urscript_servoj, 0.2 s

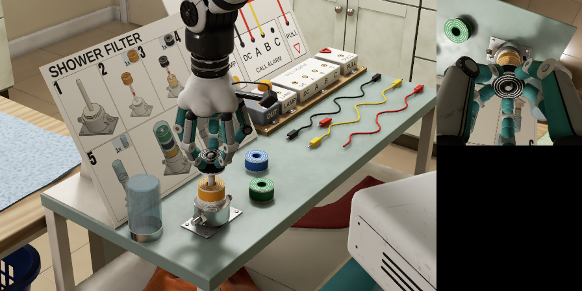R joints -17 49 88 0 43 -64, 630 176 135, 0 0 -100, 15 99 0, 38, tips 0 -26 146, 24 -7 145, 16 21 146, -19 22 147, -27 -9 146. Torso joints 828. Camera -340 563 730, 81 -33 -49, -38 -92 -1
servoj([-0.2979, 0.8546, 1.5395, -0.0021, 0.7504, -1.1166])
rq_move(193)
set_thumb([0.000, -0.026, 0.146])
set_index([0.024, -0.007, 0.145])
set_middle([0.016, 0.021, 0.146])
set_ring([-0.019, 0.022, 0.147])
set_little([-0.027, -0.009, 0.146])
set_torso([0.828])

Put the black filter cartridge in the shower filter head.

servoj([-0.2974, 0.8952, 1.5310, -0.0022, 0.7166, -1.1169])
rq_move(217)
set_thumb([0.000, -0.005, 0.135])
set_index([-0.001, -0.001, 0.130])
set_middle([-0.011, 0.004, 0.128])
set_ring([0.007, 0.000, 0.127])
set_little([0.005, -0.005, 0.128])
